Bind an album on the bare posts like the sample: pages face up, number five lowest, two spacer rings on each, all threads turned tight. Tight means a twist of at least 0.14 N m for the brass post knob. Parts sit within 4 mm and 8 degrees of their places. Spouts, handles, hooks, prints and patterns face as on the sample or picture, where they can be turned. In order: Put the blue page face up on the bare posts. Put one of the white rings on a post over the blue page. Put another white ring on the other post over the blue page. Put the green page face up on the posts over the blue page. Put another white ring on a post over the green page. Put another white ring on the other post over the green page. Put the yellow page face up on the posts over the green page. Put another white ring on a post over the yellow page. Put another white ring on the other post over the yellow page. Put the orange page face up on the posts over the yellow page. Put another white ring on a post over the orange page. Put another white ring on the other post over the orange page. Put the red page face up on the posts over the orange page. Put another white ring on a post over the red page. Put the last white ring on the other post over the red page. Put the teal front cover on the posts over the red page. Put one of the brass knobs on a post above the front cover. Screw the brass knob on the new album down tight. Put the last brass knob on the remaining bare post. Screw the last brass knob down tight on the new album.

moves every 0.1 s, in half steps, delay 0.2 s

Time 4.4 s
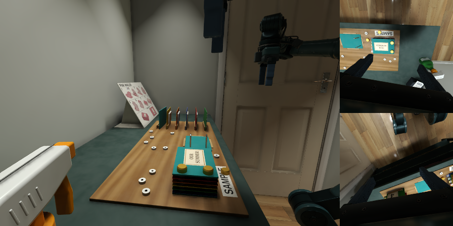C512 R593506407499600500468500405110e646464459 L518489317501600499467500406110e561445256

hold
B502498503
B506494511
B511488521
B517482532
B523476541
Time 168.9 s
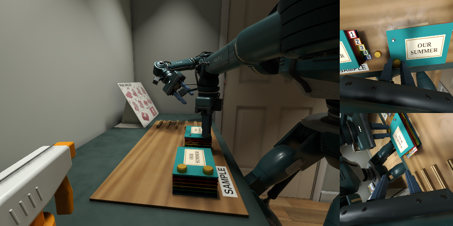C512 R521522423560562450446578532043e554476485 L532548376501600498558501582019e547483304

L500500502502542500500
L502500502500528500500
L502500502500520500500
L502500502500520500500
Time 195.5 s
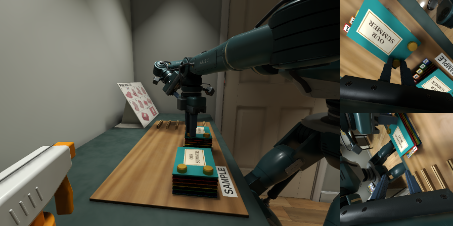C512 R521522423560562450446578532043e554475485 L518548377500600500513499401020e547487308

L500502500500608500500
L500502500500608502500
L500502500500608502500
L500502500500608500500e498490502
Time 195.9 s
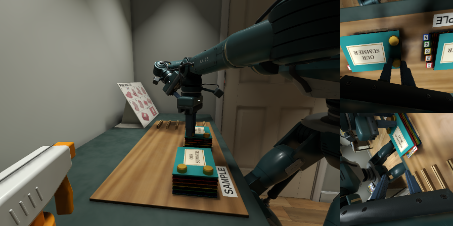C512 R521522423560562450446578532043e554475485 L518548378500600499438500422020e547485308

L500502500498610500500
L500502500498608500500
L500502500500608500500
L500502500500608500500
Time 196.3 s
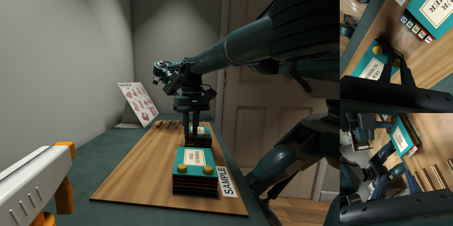C512 R521522423560562450446578532043e554476485 L518548378500600499401500490020e546484309

L500502500500610500500e498492504
L500502500500608500500
L500502500500608500500
L500502500500610500500
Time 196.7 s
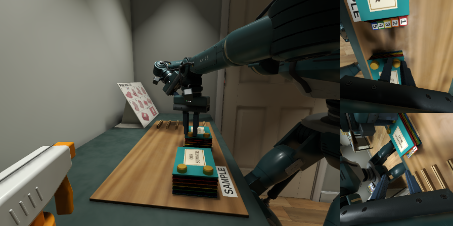C512 R521522423560562450446578532043e554476485 L518548377500600499423501563020e546483309

L500502500500610500500e500496500
L500502500500608500500
L500502500500608500500
L500502500500608500500e500496500
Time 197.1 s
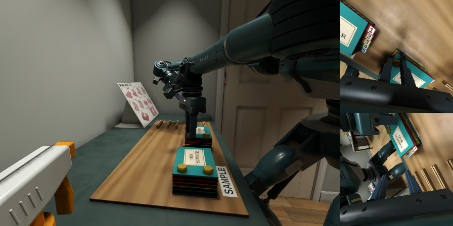C512 R521522423560562450446578532043e554475485 L518548377500600499491501600020e546482309

L500502500500608502500
L500502500500610502500
L500502500500602500500
L500502500498564500500
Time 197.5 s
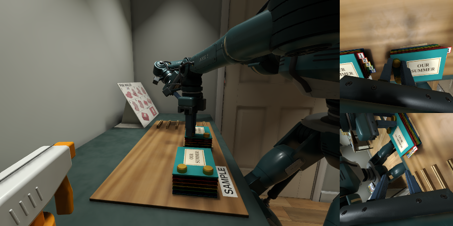C512 R521522423560562450446578532043e554475485 L518548377500600500565500576020e546482308

L500502500498524500500
hold
L500502500500500500500
L500502500500500500510
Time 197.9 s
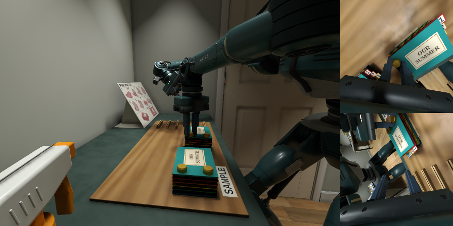C512 R521522423560562450446578532043e554475485 L518548377500600499589500546020e546482309

hold
hold
hold
L500500502500492500500
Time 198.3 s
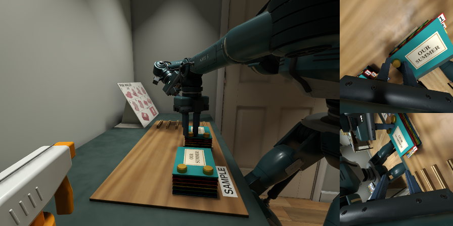C512 R521522423560562450446578532043e554475485 L518548377500600499589500545030e546482309

L500500502500456500500e500494500
L500498500500416500500
L500498500500396500500
L500498500502392500500e500502498
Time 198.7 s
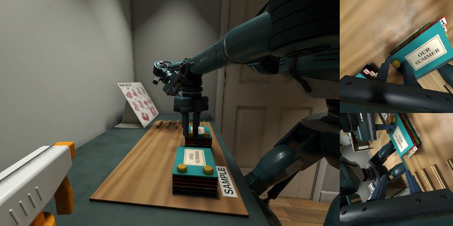C512 R521522423560562450446578532043e554476485 L518549378500600499577501564030e546481309

L500500500502390500500
L500500500500390500500
L500502500500392500500e500500500
L500500500500392500500
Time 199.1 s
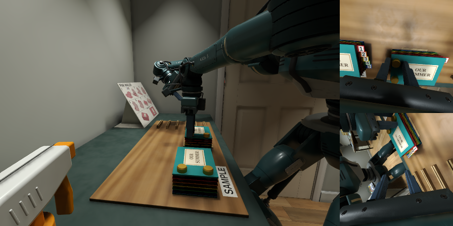C512 R521522423560562450446578532043e554475485 L518548378500600500509500600030e546482309

L500498498500392500500
L500500500500390500500
L500500500500390500500e500502502
L500500500500392500500
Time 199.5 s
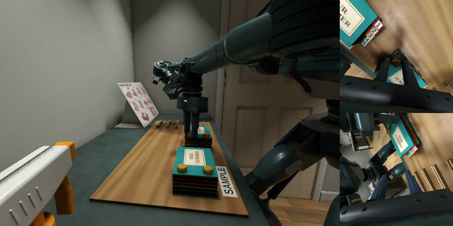C512 R521522423560562450446578532043e554476485 L518548377500600499435501576030e546483309

L500500500500392500500
L500500500500392500500e500502500
L500500500500392500500
L500500500500392500500
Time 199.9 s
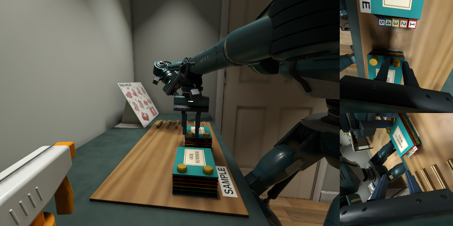C512 R521522423560562450446578532043e554476485 L518548378500600499400500507030e546484309

L500500500502392500500
L500500500502390500500e500502498
L500500500500390500500
L500500500500392500500
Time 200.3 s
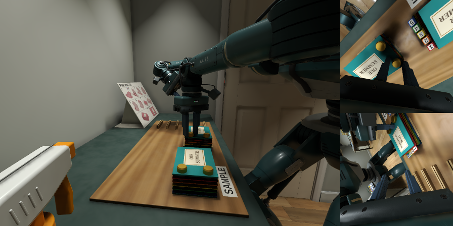C512 R521522423560562450446578532043e554476485 L518548378500600500425500434030e546485308

L500500500500392500500
L500500500500392500500e500500502
L500500500500392500500
L500500500500392500500
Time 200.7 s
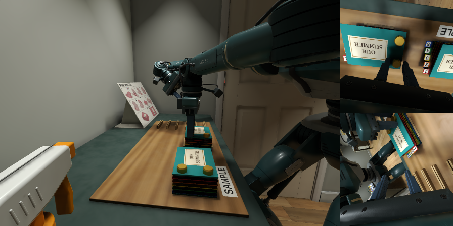C512 R521522423560562450446578532043e554476485 L518548378500600499495499400030e547486309

L500500498502392500500
L500500500502392500500e500506500
L500500500500390500500
L500498500500392500500
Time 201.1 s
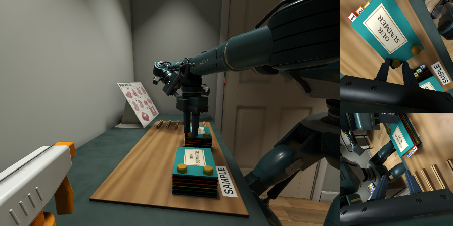C512 R521522423560562450446578532043e554476485 L518548377500600500567500426030e547488308

L500500500500392500500
L500500500500398500500e502506498
L500500500500434500500
hold
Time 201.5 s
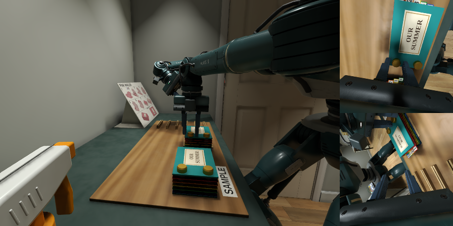C512 R521522423560562450446578532043e554476485 L518548377500600499600500496030e547489308

hold
L500500500500500500481
hold
hold
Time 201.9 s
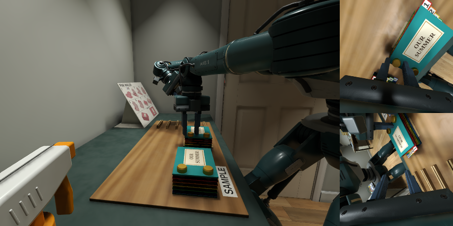C512 R521522423560562450446578532043e554475485 L518548377500600499599500515029e547489308

hold
L500500500500508500500
L500500500500546500500
L500500500500586500500
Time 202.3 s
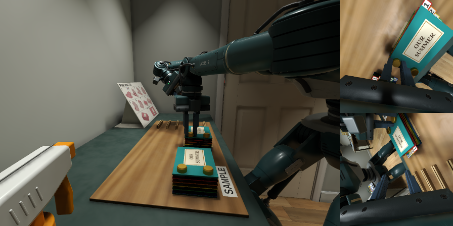C512 R521522423560562450446578532043e554475485 L518548377500600499599500515019e547489308

L500502500500606500500
L500502500500610500500e498486498
L500502500500612500500
L500502500500610500500
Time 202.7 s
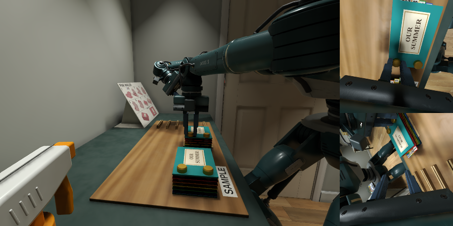C512 R521522423560562450446578532043e554476485 L518548377500600499589499455019e547488308

L500502500500610500500
L500502500500612500500e498490502
L500502500500612500500
L500502500500610500500
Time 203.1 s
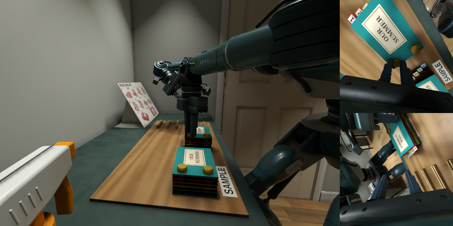C512 R521522423560562450446578532043e554475485 L518548377500600500529499404019e547486308

L500502500500610500500
L500502500500612500500e498494504
L500502500500612500500
L500502500500612500500
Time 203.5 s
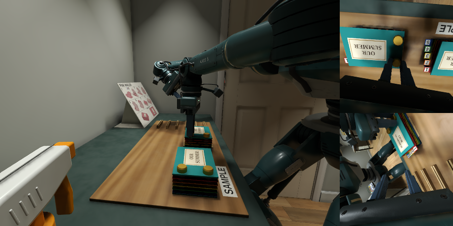C512 R521522423560562450446578532043e554476485 L518548378500600500451500413019e547485309

L500502500500610500500e500492498
L500502500500612502500
L500502500498612502500
L500502500498610500500
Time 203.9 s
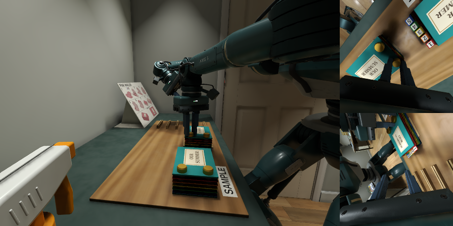C512 R521522423560562450446578532043e554475485 L518548378500600500403500476019e546483309

L500502500500610500500e500496498
L500502500500612500500
L500502500500612500500
L500502500500612500500e500496500
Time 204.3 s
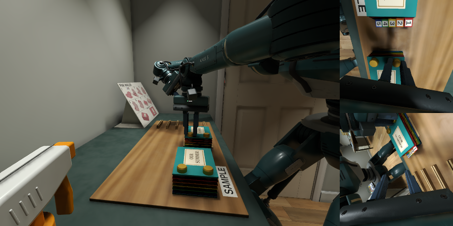C512 R521522423560562450446578532043e554476485 L518548378500600500415500553019e546483309

L500502500500612500500
L500502500500606500500
L500502500500582500500
L500502500500556500500
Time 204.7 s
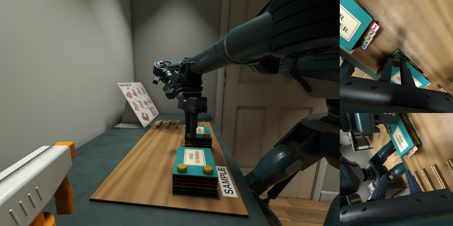C512 R521522423560562450446578532043e554475485 L518548377500600500480500598020e546482309

L500502500500542500500e498492504
L500502500500538500500
L500500500500496500500
hold
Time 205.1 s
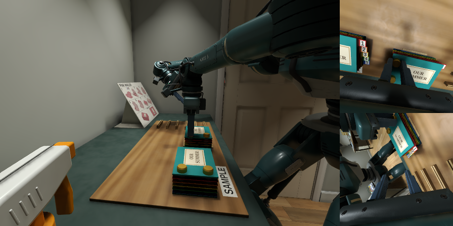C512 R521522423560562450446578532043e554476485 L518548377500600500520500598019e546481309

hold
hold
hold
L500500500500504500500
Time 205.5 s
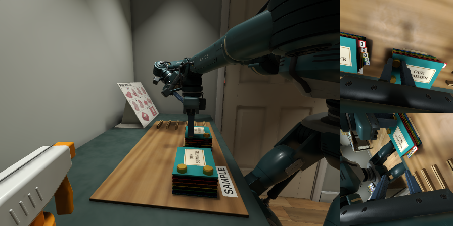C512 R521522423560562450446578532043e554476485 L518548377500600500516500599019e546482309

L500500500500508500500
L500500500500508500500
hold
hold
L500500500500502500515
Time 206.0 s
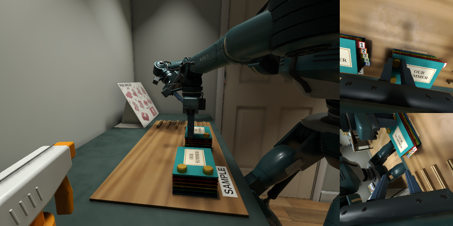C512 R521522423560562450446578532043e554476485 L518548378500600500519500598019e546482309

hold
hold
hold
L500496500500498500500
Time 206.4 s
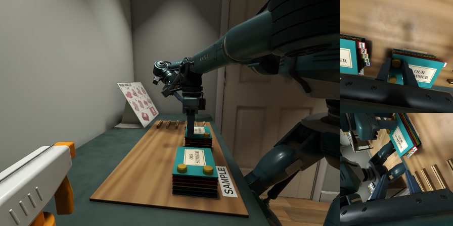C512 R521522423560562450446578532043e554476485 L518548377500600500520500598034e546482309

L500474498500490500500
L498452494500480500507
L497442476500472500500
L493446454500466500500
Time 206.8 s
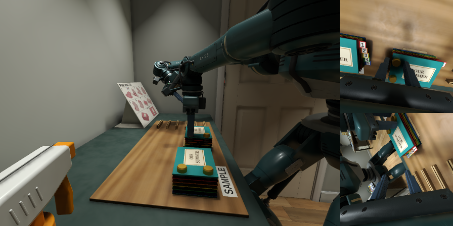C512 R521522423560562450446578532043e554476485 L519545377501600500515500599036e546479308

L490458432500464500500
L488470414500464500500
L487478406500464500500
L487480404500464498500e524482423
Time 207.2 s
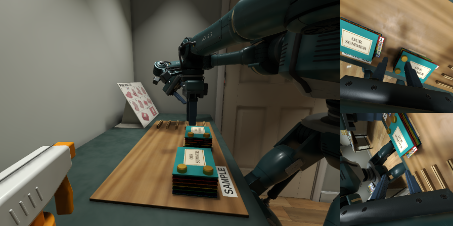C512 R521522423560562450446578532043e554476485 L517534366500600500491500600041e548475295

L489480404500464498500
L489478406498464500500
L489480410498466500500
L488482418500470500500
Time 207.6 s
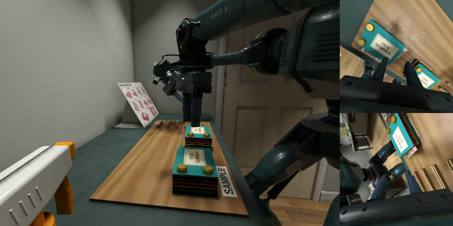C512 R521522423560562450446578532043e554476485 L514530346500600500464500593041e553472279

L492488438500476500500
L495492462500484500500
L496496484
hold
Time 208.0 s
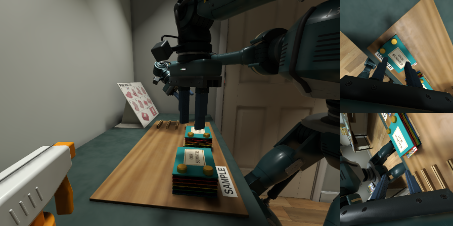C512 R521522423560562450446578532043e554476485 L512527330500600500446500584041e558471270

hold
L500500500
hold
hold
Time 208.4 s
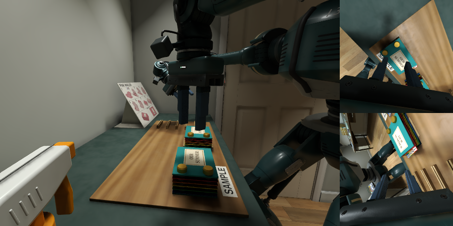C512 R521522423560562450446578532043e554476485 L512526329500600500445500583041e559471270

hold
hold
hold
hold
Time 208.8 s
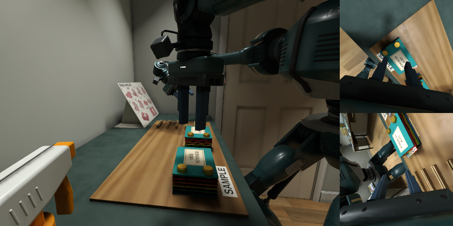C512 R521522423560562450446578532043e554476485 L512526329500600500445500583041e559471270

hold
hold
hold
hold
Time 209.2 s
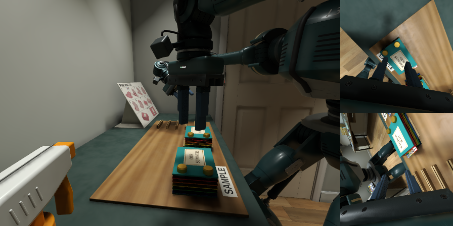C512 R521522423560562450446578532043e554476485 L512526329500600500445500583041e559471270

done
